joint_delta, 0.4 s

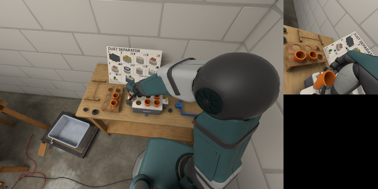R joints -52 18 129 -4 0, 342 389 200, 0 1 -100, 62 79 1, 38, tips 15 20 124, 21 72 125, 4 74 125. Torso joints 709. Base. Head 21 58. Camera 4 197 826, 49 19 -85, 35 -94 0

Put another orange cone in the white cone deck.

R538568538398496485t500515497i500491498m500493498 B500500500
